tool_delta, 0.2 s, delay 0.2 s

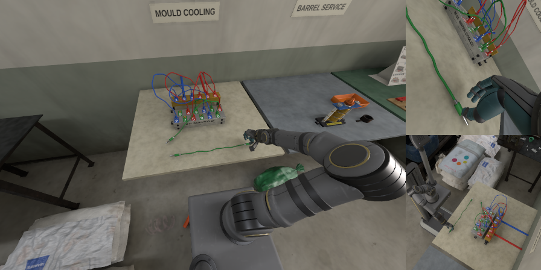R 261 626 458, 15 98 10, -37 -4 93, 21, tips 13 23 105, 20 56 106, 5 56 105. Base. Head -9 52. Camera 676, 0 78 62, 100 0 0

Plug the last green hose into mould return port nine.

R504499540500500501499t500500500i500500500m500500501 B500500500
